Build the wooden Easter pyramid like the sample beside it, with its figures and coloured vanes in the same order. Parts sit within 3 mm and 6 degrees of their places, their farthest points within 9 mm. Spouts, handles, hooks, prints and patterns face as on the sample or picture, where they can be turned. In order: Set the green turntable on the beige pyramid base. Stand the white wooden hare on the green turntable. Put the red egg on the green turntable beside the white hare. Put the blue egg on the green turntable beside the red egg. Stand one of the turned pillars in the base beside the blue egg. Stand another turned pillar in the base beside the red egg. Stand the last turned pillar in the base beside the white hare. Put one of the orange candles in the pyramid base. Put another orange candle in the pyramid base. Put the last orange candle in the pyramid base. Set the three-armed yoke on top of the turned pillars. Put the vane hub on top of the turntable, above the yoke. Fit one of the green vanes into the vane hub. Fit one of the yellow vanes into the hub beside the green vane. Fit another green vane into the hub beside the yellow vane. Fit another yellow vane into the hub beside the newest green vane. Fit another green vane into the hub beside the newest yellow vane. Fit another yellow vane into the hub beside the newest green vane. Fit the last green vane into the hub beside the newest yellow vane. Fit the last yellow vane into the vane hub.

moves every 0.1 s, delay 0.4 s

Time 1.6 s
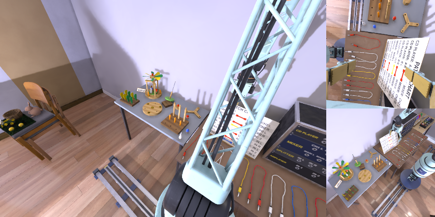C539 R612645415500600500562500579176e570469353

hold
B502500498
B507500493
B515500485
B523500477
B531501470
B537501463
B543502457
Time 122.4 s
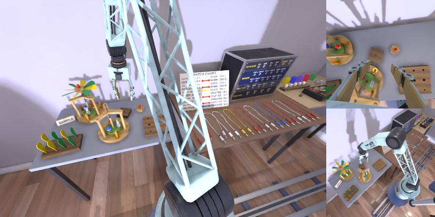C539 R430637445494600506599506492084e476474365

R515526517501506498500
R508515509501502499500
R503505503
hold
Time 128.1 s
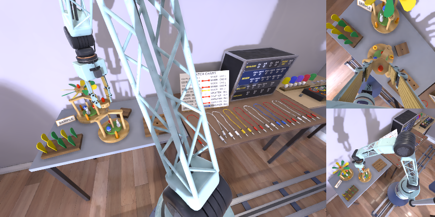C539 R407616403500600500560500580058e471460334

R500512500
R500514500
hold
hold
hold
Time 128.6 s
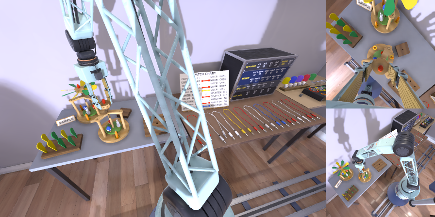C539 R407618404500600500560500580058e470461335

hold
hold
R500511499
R500508499
R500504500
R500501500500500500529
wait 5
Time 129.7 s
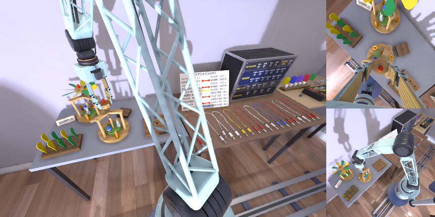C539 R407618403500600500560500580062e470461334

hold
hold
R500497500
R500493500
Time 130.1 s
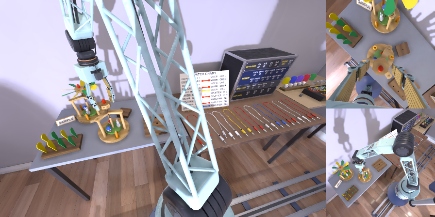C539 R407618403500600500560500580088e470461334

R500484500
R499476500
R496468500
R491465500
R476474499501503499500
R460488498502506499500
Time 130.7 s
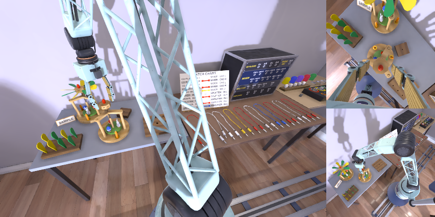C539 R407613403500600501560500580088e473459331

R448509495503511499500
R447525492504514500460
R447537489504516501460
R449543487503517502460
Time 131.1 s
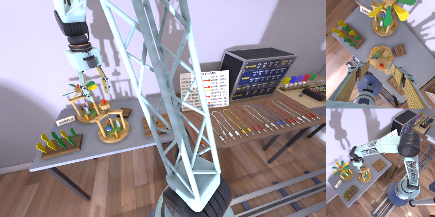C539 R400601403500600502562499578088e471458328

R452546485501517502460
R454548483500517502460
R457549481498517502500
R460550479497516502500
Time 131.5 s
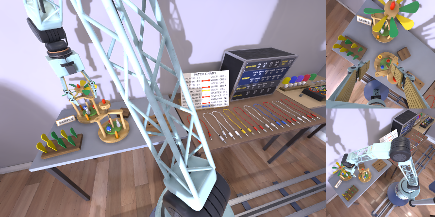C539 R379611399502600506577494564077e453466331

R464547479497513502500
R469542480497509502500
R479528486
R489516492
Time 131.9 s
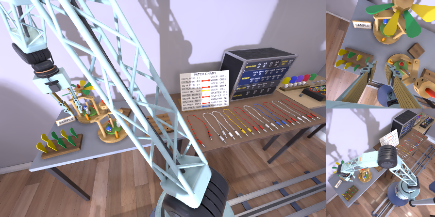C539 R361631392504600505590494543030e435479335

R496506496
hold
hold
hold
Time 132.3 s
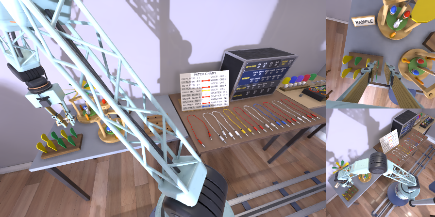C539 R350645385505600501594495533031e425486336

hold
hold
hold
R500505500500501500486
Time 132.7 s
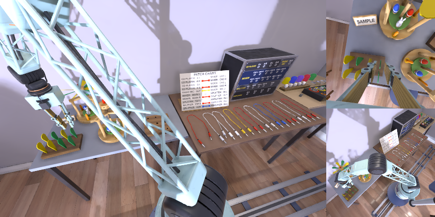C539 R349646385503600501594497533031e425486337

R500511500
R500520500
R500524499
R501521499
R501514500501500500484
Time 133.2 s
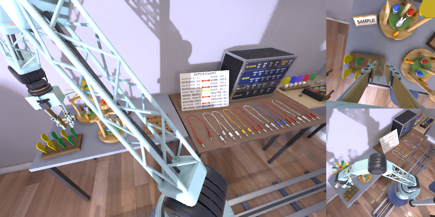C539 R349646385503600501594497533031e425487337

R500507500
hold
R500502500
hold
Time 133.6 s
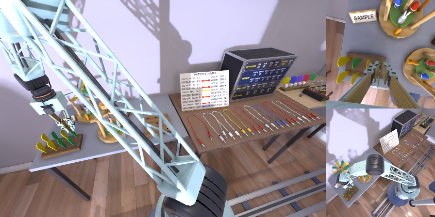C539 R350656384503600501595497532013e421491339

hold
hold
hold
hold
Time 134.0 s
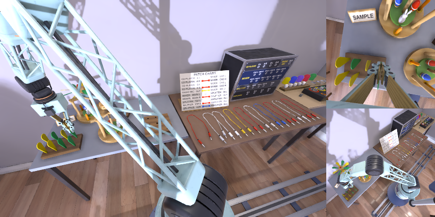C539 R350657384503600502595496532001e420491339

hold
hold
R500500500
R500495500
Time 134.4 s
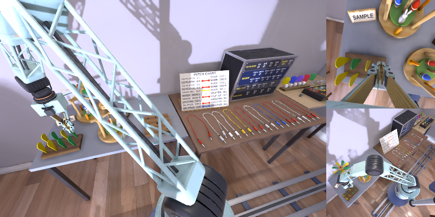C539 R350657384504600502595496532001e420491339

R500483500
R501469499500498498500
R505461496503492489500
R509460493507486479500
R514463489511481471500
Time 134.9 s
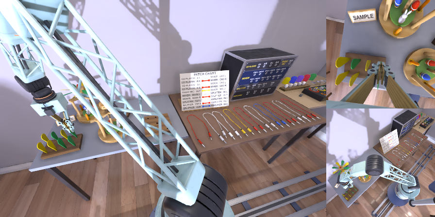C539 R350654384503600502595496532001e422490338

R518467486514479467500
R520473484515479466500
R522475482515480465500
R524480482515480465500
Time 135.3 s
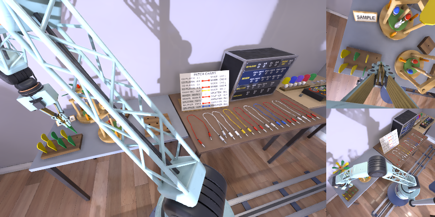C539 R353638382523597511584474547001e419488329

R525481482515480465500
R528484485515480465500
R530486488514481465500
R532488495514482465500
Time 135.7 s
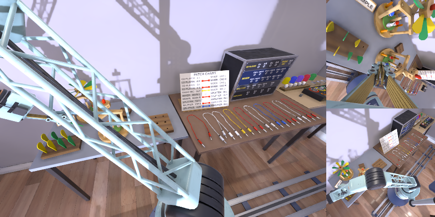C539 R363627375554574540547434558001e407493313

R533490502514483467500
R531494512511487475500
R527498518507492484500
R518500515502498492500
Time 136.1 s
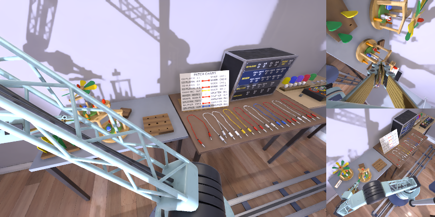C539 R375621370564535569494413549001e397501300

R508501508
R502500503
hold
R500500500
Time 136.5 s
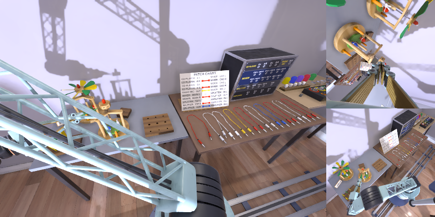C539 R386620376559511580466413537001e392507299

hold
hold
hold
hold
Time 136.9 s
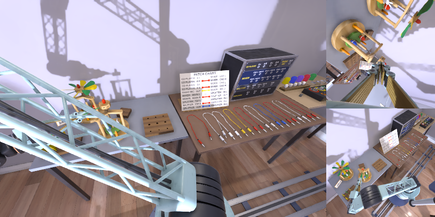C539 R386620377560511580466414537001e392507300

R506501507501499501500
R511502512502499501500
R510502511
hold
R500500500
R499500499
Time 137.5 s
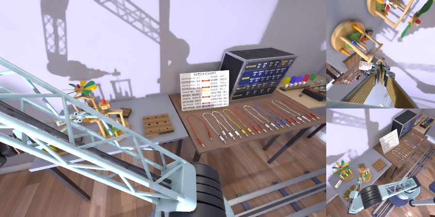C539 R388620378559510580466413536001e393507302

hold
hold
hold
R494499492
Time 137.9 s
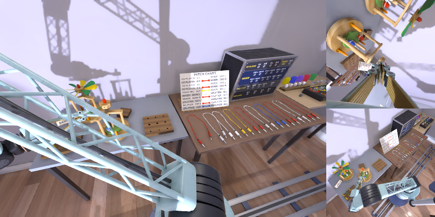C539 R389620380559510580466413535001e393507302

R489498485
R489498484
R494499491
R500500500
R504500505
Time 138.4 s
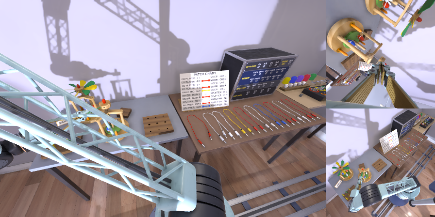C539 R388620378559510580466413536001e392507300

R505501506
R503500504
R501500502
hold
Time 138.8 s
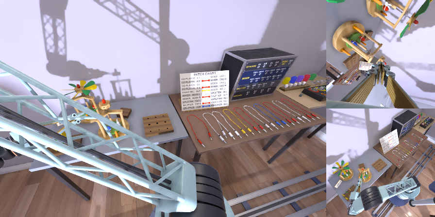C539 R386620375559510580466413536001e392507299

hold
hold
hold
hold
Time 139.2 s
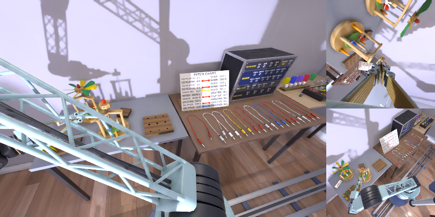C539 R387620377559510580466413536001e392507300

hold
R506501507500499499500
R511502512499499499500
R509502510499499499500
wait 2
R499500499
hold
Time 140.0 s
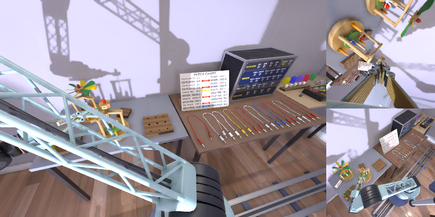C539 R390620380558510581465413535001e393507302

hold
hold
R494499492
R489498485
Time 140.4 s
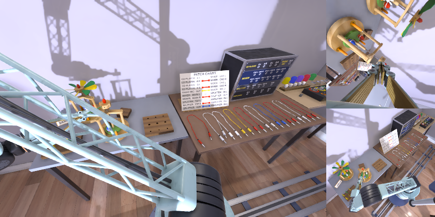C539 R389621380558510581465414536001e393507302

R489497484
R493499491
R500500500
R503501505
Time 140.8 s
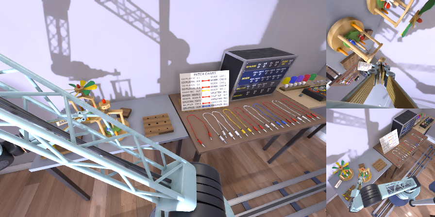C539 R388620378558510581465414536001e392507300

R505501506
R503501504
hold
hold
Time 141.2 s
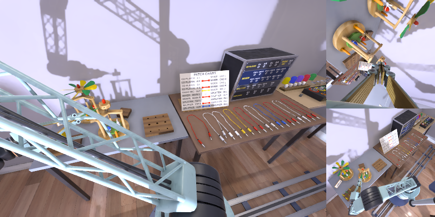C539 R386620375558510581465414536001e392507299

hold
hold
hold
hold
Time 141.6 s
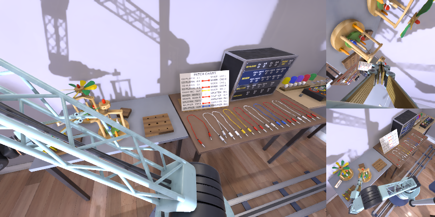C539 R387620376558510581465414536001e392507299

hold
R506500507500499501500
R512501513500498501500
R511501511
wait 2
R499500499
hold
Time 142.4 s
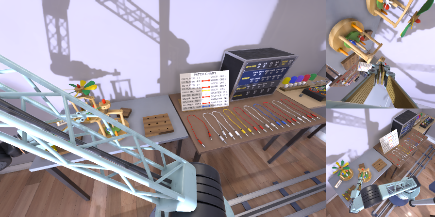C539 R389620379557510582465413535001e393506301

hold
hold
R494499491
R488498483
